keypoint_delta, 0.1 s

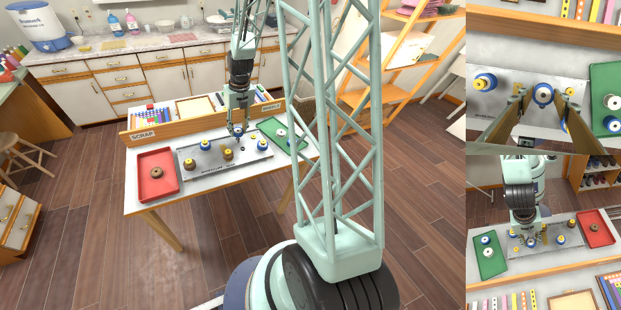R 26 624 702, 0 100 0, 94 0 34, 56. Camera 707, 0 76 65, 100 0 0

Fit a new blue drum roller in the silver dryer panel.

R500506499513500507487500497
